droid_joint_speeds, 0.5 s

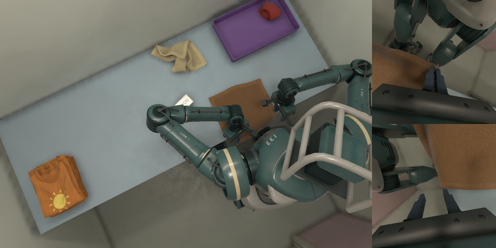R joints 65 37 -83 132 91 -99 -4, 219 -114 863, -35 -7 -93, 92 16 -36, 44. L joints 79 38 -109 137 91 -70 -57, 158 98 830, -45 -8 -89, -42 90 13, 4. Torso joints 360. Base. Camera 129 351 2061, 13 -4 -99, -25 -97 0

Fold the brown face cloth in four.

[0.14, -0.05, 0.12, -0.05, -0.07, 0.00, 0.51, 0.60, 0.00, 0.00, 0.00, 0.00, 0.00, 0.00, 0.00, 1.00, 0.000, 0.000, 0.000, 0.000]
